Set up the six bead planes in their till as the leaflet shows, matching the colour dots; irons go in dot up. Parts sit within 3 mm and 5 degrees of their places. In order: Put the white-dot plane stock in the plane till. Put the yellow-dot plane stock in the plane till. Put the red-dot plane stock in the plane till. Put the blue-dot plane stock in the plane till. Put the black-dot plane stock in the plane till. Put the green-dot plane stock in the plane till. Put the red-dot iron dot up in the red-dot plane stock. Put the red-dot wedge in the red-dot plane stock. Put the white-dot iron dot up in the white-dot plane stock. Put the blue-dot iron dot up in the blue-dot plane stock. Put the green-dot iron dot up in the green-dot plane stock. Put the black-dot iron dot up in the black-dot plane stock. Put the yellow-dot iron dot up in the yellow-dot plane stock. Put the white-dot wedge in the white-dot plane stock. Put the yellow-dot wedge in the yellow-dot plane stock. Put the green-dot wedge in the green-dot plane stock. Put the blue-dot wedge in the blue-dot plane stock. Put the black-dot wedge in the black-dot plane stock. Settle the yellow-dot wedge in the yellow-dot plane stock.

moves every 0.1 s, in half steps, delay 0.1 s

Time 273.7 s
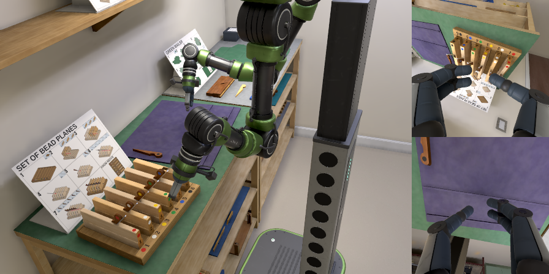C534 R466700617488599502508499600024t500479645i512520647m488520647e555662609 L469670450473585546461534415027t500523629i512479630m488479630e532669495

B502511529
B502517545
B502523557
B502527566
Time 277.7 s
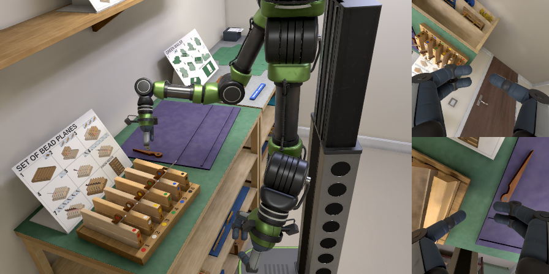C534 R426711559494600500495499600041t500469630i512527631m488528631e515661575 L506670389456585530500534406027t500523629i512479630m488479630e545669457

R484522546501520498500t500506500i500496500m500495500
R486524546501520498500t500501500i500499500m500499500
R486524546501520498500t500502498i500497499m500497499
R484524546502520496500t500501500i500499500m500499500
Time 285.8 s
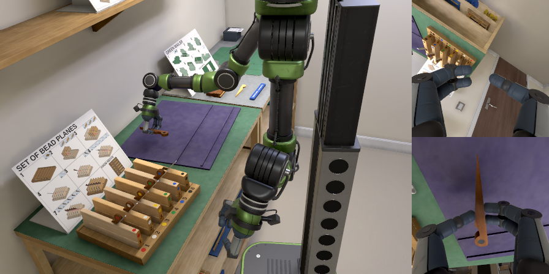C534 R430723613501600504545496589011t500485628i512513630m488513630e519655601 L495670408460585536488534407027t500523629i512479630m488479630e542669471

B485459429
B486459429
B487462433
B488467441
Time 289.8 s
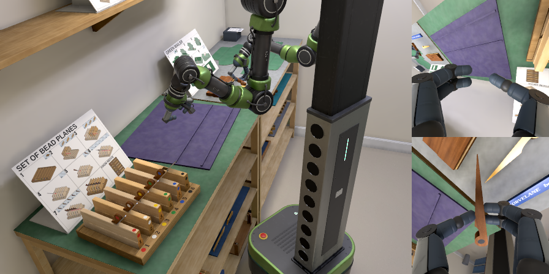C534 R528715702480597484588525540011t500485628i512513630m488513630e614664655 L462673552498584554429537440027t500523629i512479630m488479630e538669565

R439478386487494520500 L503508503
R439478386487494520500 L503508503502500496500
R439478386485496520500 L503508503
R439476386485496520500 L503506503502500496500
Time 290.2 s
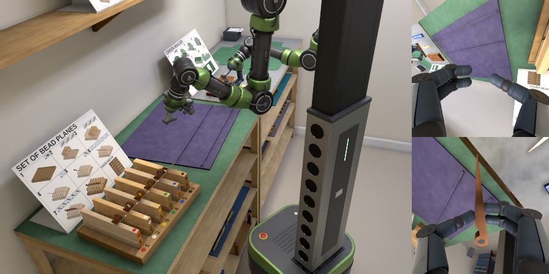C534 R517712684471593477584536541011t500485628i512513630m488513630e615666649 L462675553500584555430539440027t500523629i512479630m488479630e539669565

R439478386485494520500 L504506502
R439478386487494520500 L504506502501500498500
R438478388487494520500 L504506502501500498500
R439478386487496519500 L503506503502502496500
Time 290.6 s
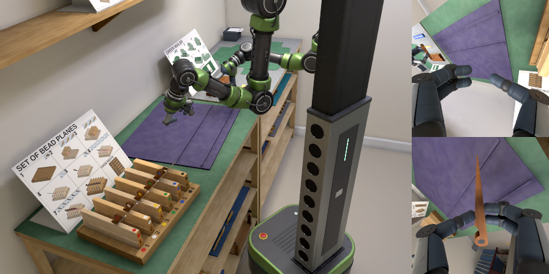C534 R504707660460586467577550539011t500485628i512513630m488513630e615667644 L462676553501583555430540441027t500523629i512479630m488479630e539669565

R439478386487496519500 L503506503
R439478386485496520500 L503506503
R441478386485494520500 L504504502499500497500
R440478388487494520500 L504504502
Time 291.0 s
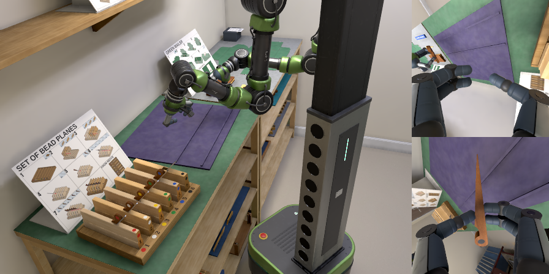C534 R492703640453578459570562537011t500485628i512513630m488513630e613666641 L462678554503583556431542441027t500523629i512479630m488479630e539669565

R438478388487494520500 L504502502501500498500
R439478386487496520500 L504504502501500498500
R439478386485496520500 L504502502
R439478386487496520500 L504502502501500498500
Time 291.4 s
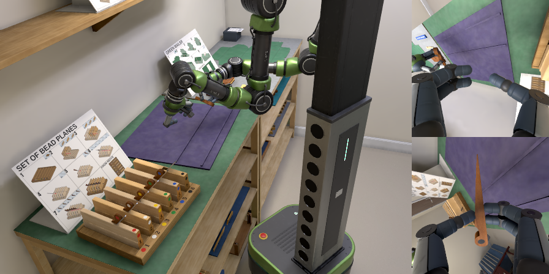C534 R481700619445568452561572534011t500485628i512513630m488513630e607665638 L462678554505583556431543441027t500523629i512479630m488479630e539669565

R438478388487494519500 L504502502
R438478388487494519500 L504504502501500498500
R438476388487494519500 L504504502
R439478386485496520500 L504504502501500498500
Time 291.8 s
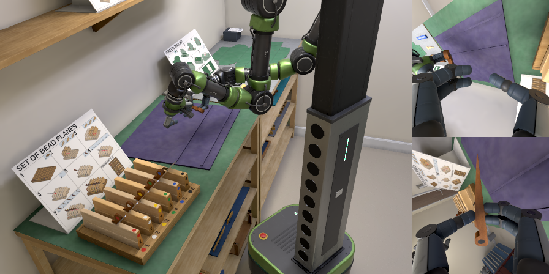C534 R469696599440558445551581530011t500485628i512513630m488513630e596661634 L462679555506583556432544442027t500523629i512479630m488479630e539669565

R439478386485496520500 L504502502
R442478389487496519500 L504502502
R443478396488496517500 L503504503501500498500
R453482414491496516500 L505514509
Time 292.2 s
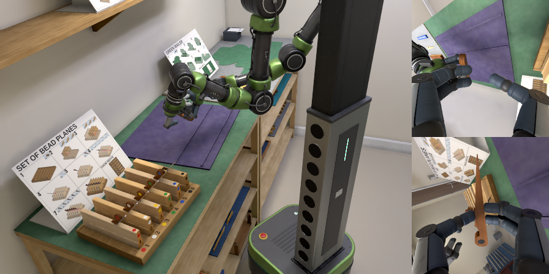C534 R457692579436546438541588524011t500485628i512513630m488513630e581653627 L462680555506582556432545442027t500523629i512479630m488479630e539669566

R465486435493498512500 L505524518
R482490461 L506530522
L507532525
L507532523
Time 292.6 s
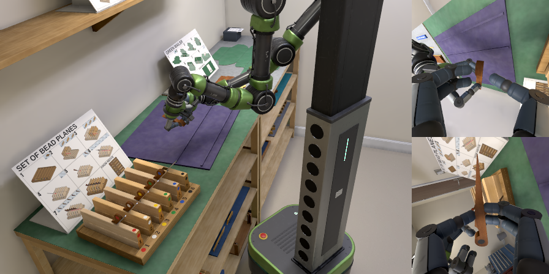C534 R452690570434541436536591521011t500485628i512513630m488513630e571645623 L463685559507582556432546442027t500523629i512479630m488479630e543669567

L508530521
L507520514
hold
L502500501
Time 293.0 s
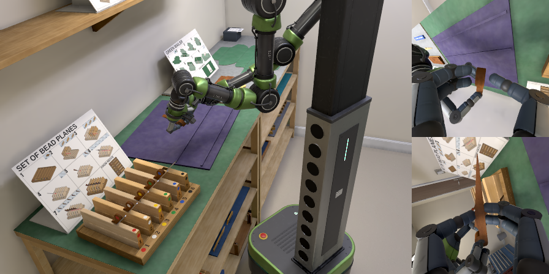C534 R452690570434541436536591521011t500485628i512513630m488513630e571644623 L463689561507582556432545442027t500523629i512479630m488479630e546669569

Lt500497500i500504500m500504500
Lt500496500m500505500
Li500505500
Lt500496500i500505500m500505500
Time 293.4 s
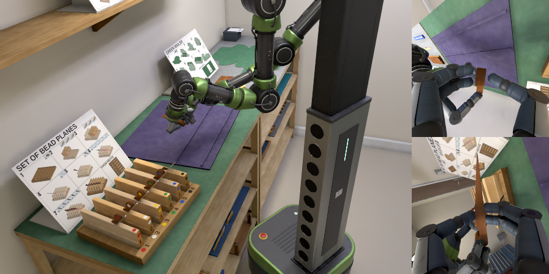C534 R452690570435541436536591521011t500485628i512513630m488513630e571644623 L463689561507582556433545442021t500520629i512482630m488482630e546669569

Lt500496500i500505500m500505500
Lt500496500i500505500m500505500
Lt500496500i500505500m500505500
Lt500498500i500505500m500505500
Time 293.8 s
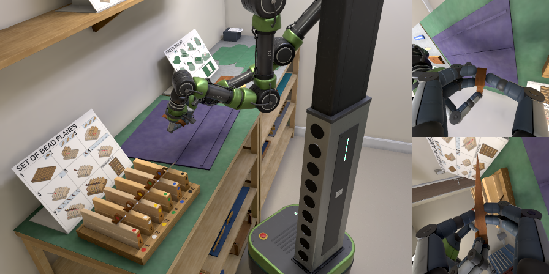C534 R452690570435541436536591521011t500485628i512513630m488513630e571644623 L463689561507582556432545442011t500516629i512487631m488488631e546669569

Lt500499500i500500499m500501500
Lt500496497i500501498m500502498
Lt500494496i500503497m500503497
Lt500493496i500504498m500504497
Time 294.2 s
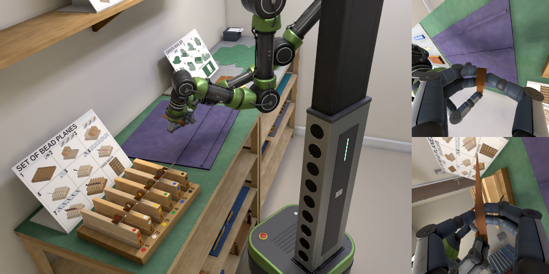C534 R452690570435541436536591521011t500485628i512513630m488513630e571644623 L463689561507582556432545442010t500515628i512488630m488488630e546669569

Li500505498m500505498
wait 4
R505496502
L504498502
hold
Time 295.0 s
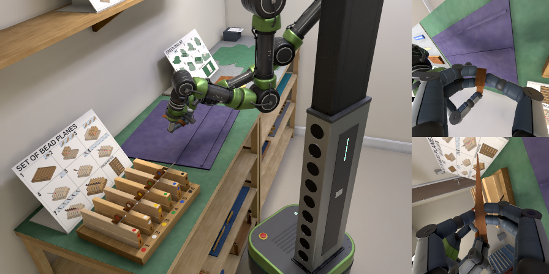C534 R452690570435541436536591521011t500485628i512513630m488513630e571645623 L463689561507582556432545442009t500514628i512488630m488488630e546669569

R506498501
L503498499
hold
Rt500504499i500497499m500496498 Lt500493497i500505498m500506497
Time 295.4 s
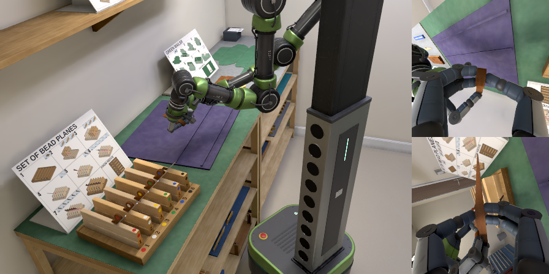C534 R452690571434541436536591521011t500485628i512513630m488513630e572645623 L463689562507582556432545442009t500514628i512488630m488488630e546669569

Rt500501500i500499500m500498500 Lt500489494i500508496m500509495
Rt500499500i500501500m500501500 Lt500489493i500509495m500510494
Rt500498500i500502500m500502500 Lt500488493
Rt500497499i500503499m500504499 Lt500489493
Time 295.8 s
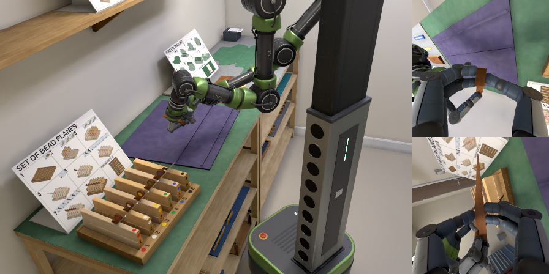C534 R453690570435541436536591521014t500483629i512514630m488514631e572645623 L463689562507582556432545442008t500513628i512488629m488489630e546669569

Rt500496499i500504499m500504499 Lm500510495
R503498499
Rt500499500i500504500m500503500
Rt500500501i500503501
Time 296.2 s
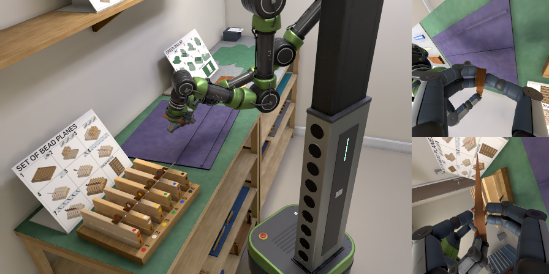C534 R452690570434541436536591521022t500479628i512518629m488518630e572645623 L463689562507582556432545442008t500513628i512488630m488489630e546669569

Rt500500501
Rt500499501
hold
R507496503m500501500 L502498496
R523488521 L493502477495500498500
R544476544502498501500 L483504455487498494500
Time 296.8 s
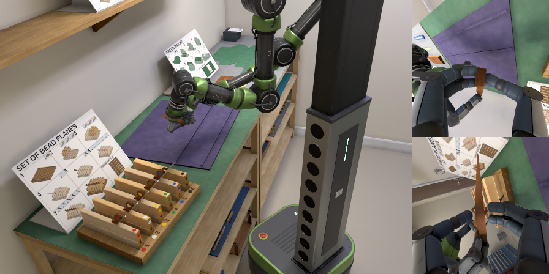C534 R453690570435541436536591521024t500479629i512520630m488520630e572645623 L463689562507582556432545442008t500513628i512488630m488489630e546669569

R563474571506498496500 L480496430471496487500
R571480592514496493500 L489482412457492479500
R572492608520496489500 L496472400446490474500
R568500613524494486500 L500468395441490470500
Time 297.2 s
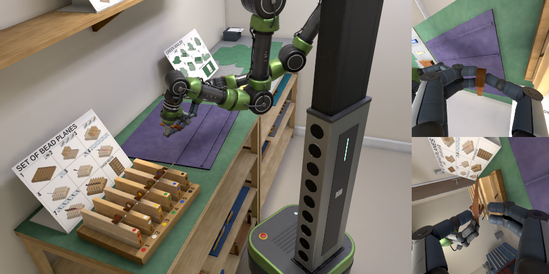C534 R463687584437546438538588527024t500479629i512520630m488520630e591659631 L460689548513590541438540432008t500513628i512488630m488489630e535668565

R566506614524492484500 L500468395439490469500
R566510614526492485500 L498468394439490469500
R566512614526492485500 L498474401441490470500
R566512614529492484500 L499482408445490471500
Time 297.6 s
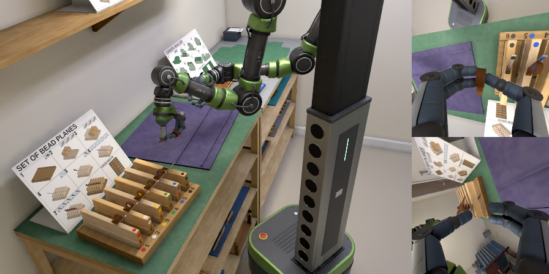C534 R475688604444561444544580542024t500479629i512520630m488520630e601663637 L459684529529595508449523417008t500513628i512488630m488489630e524666562

R566510612527492483500 L502504431457492479500
R566510614527492483500 L502526455473496488500
R566510614527492483500 L503530477485500494500
R566510614529492484500
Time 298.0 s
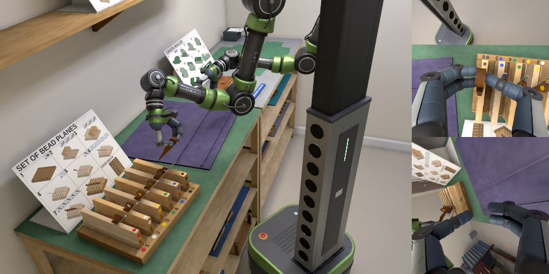C534 R486691625452574453549567556024t500479629i512520630m488520630e606664641 L459685517540591488455508411008t500513628i512488630m488489630e522666562

R566510614529492484500 L503504497
R566510614529492484500
R564510613527492483500
R564510613527492483500
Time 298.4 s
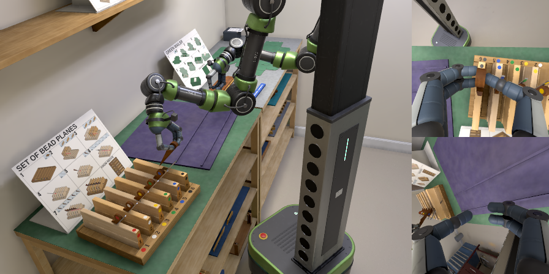C534 R498693646462585465552552568024t500479629i512520630m488520630e608665645 L459686516541590486454507411008t500513628i512488630m488489630e522666562

R564510613527492483500
R564510613529492484500
R564510613529492484500
R564510613529490484500
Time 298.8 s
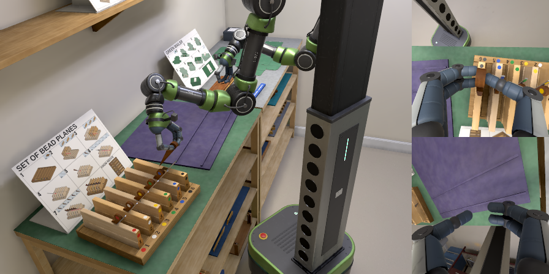C534 R509696667472593478554534577024t500479629i512520630m488520630e608664649 L459686516541590486454507411008t500513628i512488630m488489630e522666562

R564510613527490483500 Lt500489494i500510496m500511494
R564510613527492483500
R563510611526492485500
R561510605526492485500
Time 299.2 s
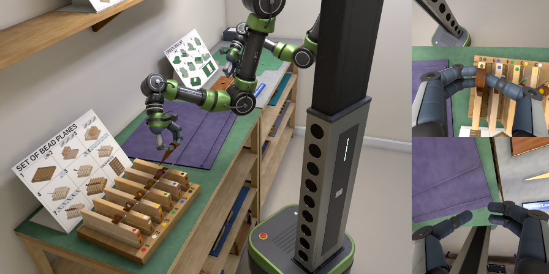C534 R521698687482598493553516583024t500479629i512520630m488520630e607663655 L459686516541590486454507411008t500514628i512489630m488489630e522666562

R552508591523492488500
R541506571517494490500
R525504542511496494500
R513502519
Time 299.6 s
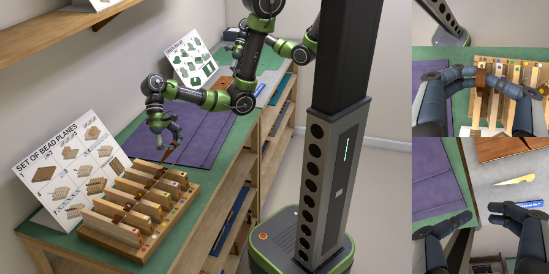C534 R529700703488599505550502587024t500479629i512520630m488520630e607662658 L459686516541590486454507411008t500514628i512489630m488489630e522666562

R505500504503500499500
hold
hold
R503498499
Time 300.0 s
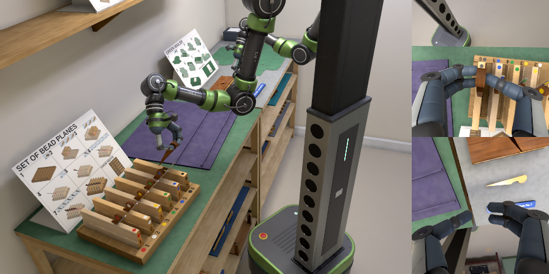C534 R530700704489599506550500587024t500479629i512520630m488520630e607662658 L459687516541590486454507411008t500514628i512489630m488489630e522666562

hold
L510502498
L518508495
L525514493501500498500
L525514493
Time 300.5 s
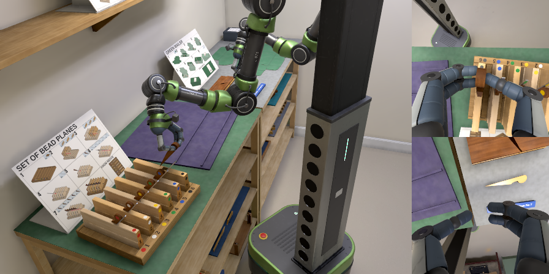C534 R530700704489599506550500587024t500479629i512520630m488520630e607662658 L461688516541590486454507411008t500514628i512489630m488489630e524667562

L522512494
L518510495
L511506494
L507504494
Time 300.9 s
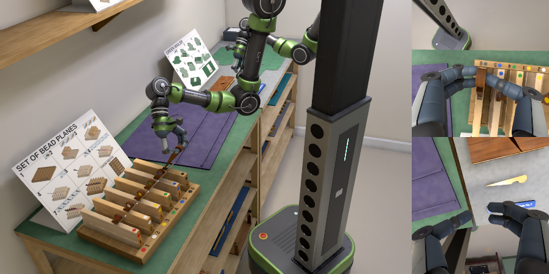C534 R530700704489599506550500587024t500479629i512520630m488520630e607662658 L464690515542590486454508411008t500514628i512489630m488489630e527667562

L505502493
L505502493
L504502495
L503504497
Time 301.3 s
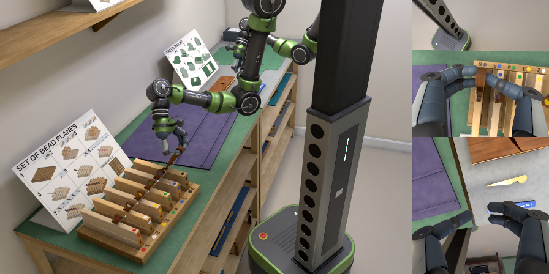C534 R530700704489599506550500587024t500479629i512520630m488520630e607662658 L464691514542590486454508411008t500514628i512489630m488489630e527667562

L504506502
L503506503
L502504505
hold
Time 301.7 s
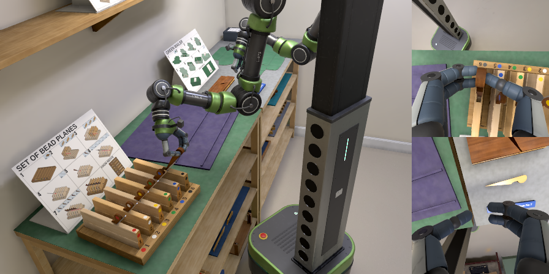C534 R530700704489599506550500587024t500479629i512520630m488520630e607662658 L464692514542590486454508411008t500514628i512489630m488489630e527667563

hold
hold
L497510503t500491495i500509495m500509495
L488524508t500493497i500507496m500507496
L476538514500502500500t500495498i500505497m500506497
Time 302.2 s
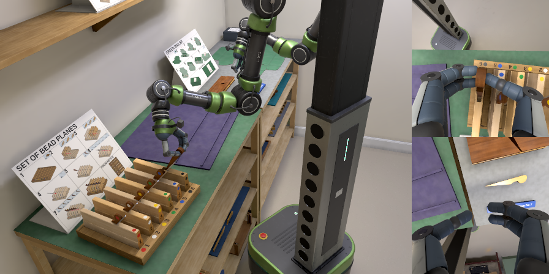C534 R530700704489599506550500587024t500479629i512520630m488520630e607662658 L464693515542590486454508411008t500514628i512489630m488489630e527667563

L469544517499504502500t500496499m500505498
L464550521t500497499i500504498m500504498
L464550521498504504500i500503498m500503498
L468546519t500497499m500503499
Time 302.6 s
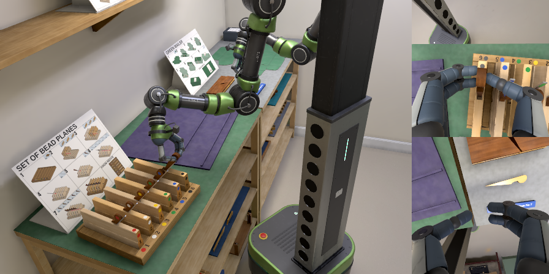C534 R530700704489599506550500587024t500479629i512520630m488520630e607662658 L458701518541590485453507412009t500515629i512489630m488489630e525667563

L474540515
L482530512499502502500t500498499m500502499
L488520508i500503499
L493514506
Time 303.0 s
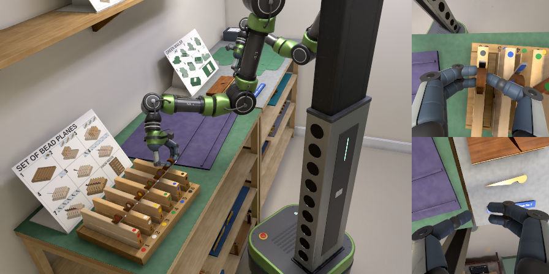C534 R530700704489599506550500587024t500479629i512520630m488520630e607662658 L453708521540590484452506413009t500515630i512488630m488489630e523666563

L497510503i500502499
L497506503
hold
hold
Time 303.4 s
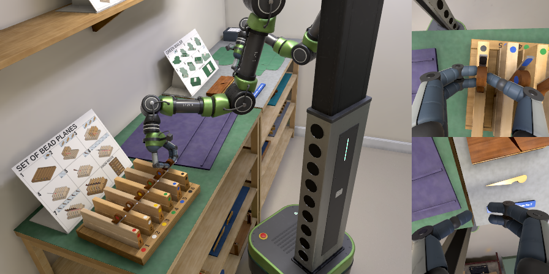C534 R530700704489599506550500587024t500479629i512520630m488520630e607662658 L452710521540590484451506413010t500516630i512488630m488489630e522666563

hold
L503498499
L505498498t500496498i500503498
L508502497t500492496i500506497m500505498
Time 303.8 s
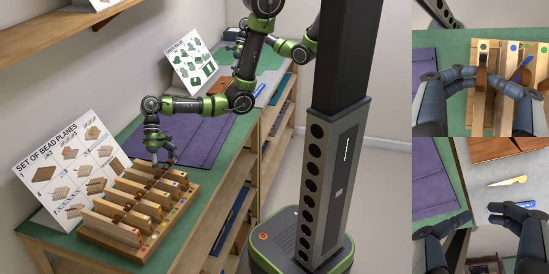C534 R530700704489599506550500587024t500479629i512520630m488520630e607662658 L451710521540590484451506413010t500516630i512488630m488489630e522666563

L511504494t500487492i500509495m500509495
L511504494t500487492i500510495
Lt500491495i500507497m500507497
Lt500497499i500503499m500502499
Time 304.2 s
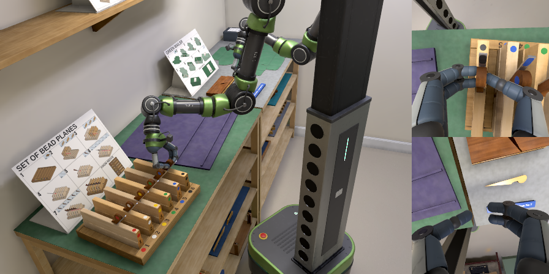C534 R530700704489599506550500587024t500479629i512520630m488520630e607662658 L452711521540590484451506413008t500514628i512489629m488489629e523666563

Lt500501501i500499501m500499501
Lt500503500i500498500m500498500
Lt500504500i500497500m500497500
L507502499i500497500m500497500
L504500500500498500500t500503500
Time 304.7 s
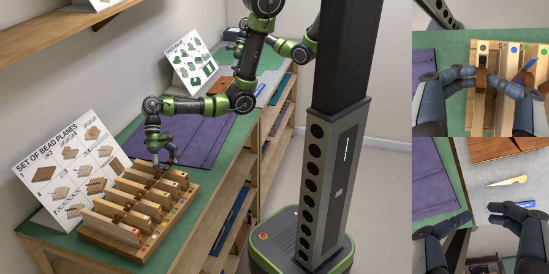C534 R530700704489599506550500587024t500479629i512520630m488520630e607662658 L452711521540590483451506413014t500518629i512486630m488487630e523666563

L504500500
hold
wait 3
L502494501
L491470505
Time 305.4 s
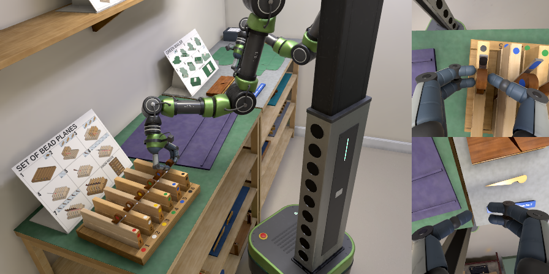C534 R530700704489599506550500587024t500479629i512520630m488520630e607662658 L453711521540590483452505413018t500520629i512484630m488485630e523666563

L484442512t500504500i500495500m500494500
L485414524t500514500i500486500m500485500
L496400538499502502500t500518509i500481507m500481507
L512398547
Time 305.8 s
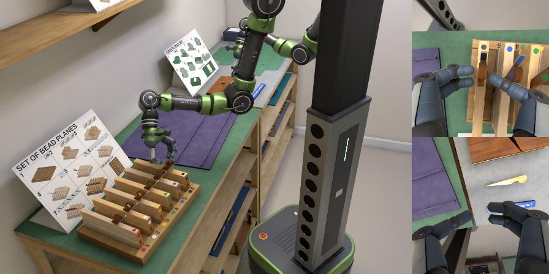C534 R530700704489599506550500587024t500479629i512520630m488520630e607662658 L450701523540590483452505413034t500528629i512477630m488476630e520666564

L524406550499502502500i500490506m500490506
L527422543499502502500i500494503m500494503
L522442534t500501500
L513466519i500498501
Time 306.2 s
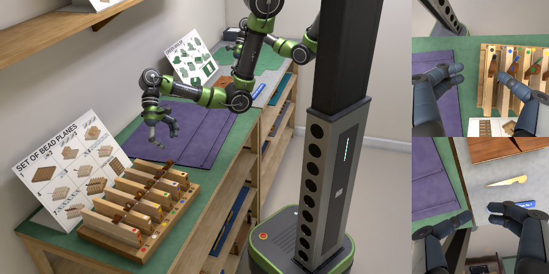C534 R530700704489599506550500587024t500479629i512520630m488520630e607662658 L453685532538591482450503413058t500539638i512463638m488463638e521666566

hold
hold
hold
hold
